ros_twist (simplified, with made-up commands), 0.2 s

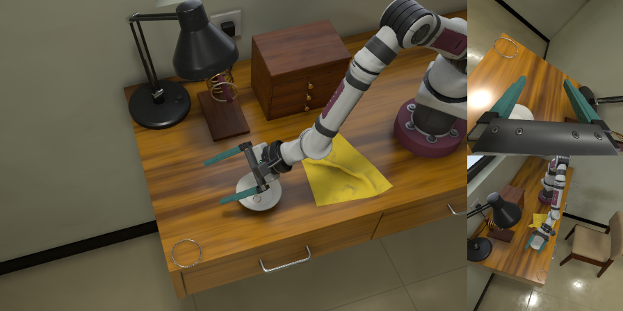R 438 -376 102, 38 -72 -58, -49 -68 54, 80. Camera 948 -53 1060, -50 -28 -82, -47 88 -1

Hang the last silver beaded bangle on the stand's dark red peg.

twist: {linear: {x: 0.231, y: 0.043, z: -0.050}, angular: {x: 0.54, y: -1.05, z: -0.33}}
gripper: {position: 0.080}
